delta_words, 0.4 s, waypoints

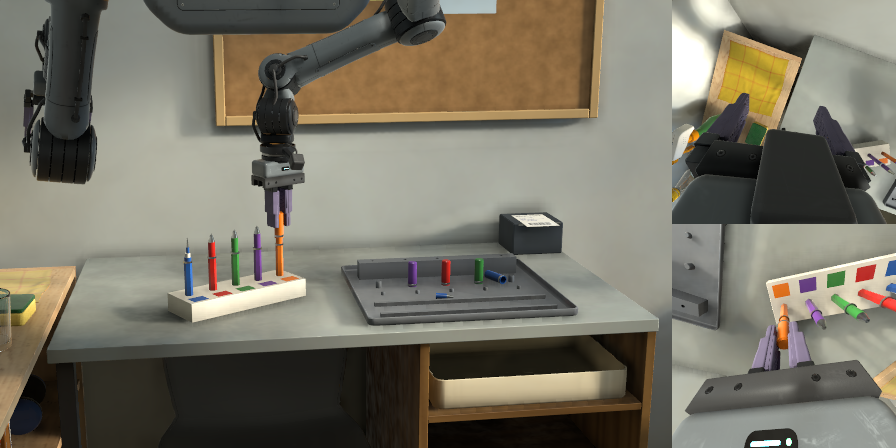R -115 428 1862, 0 100 2, -78 1 -62, 17. L -547 253 1868, -24 90 37, 94 13 30, 94. Base. Camera 579, 0 23 97, 100 0 0

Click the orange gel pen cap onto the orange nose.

R down 14 close 17 L right 0 tipaway 0 B500500500
